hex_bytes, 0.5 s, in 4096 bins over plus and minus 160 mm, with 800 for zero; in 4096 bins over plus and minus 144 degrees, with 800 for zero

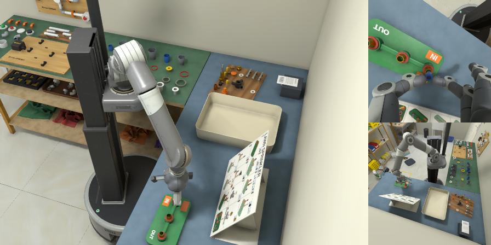R -42 1326 889, -6 100 6, -12 -7 99, 11, tips 0 -19 158, 30 100 174, 0 15 160, -30 101 174. Base. Camera 1413, 0 71 70, 100 0 0

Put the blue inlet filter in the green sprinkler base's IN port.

7FE7F6813800800800FFF800800800800800800800800800800800800800800800
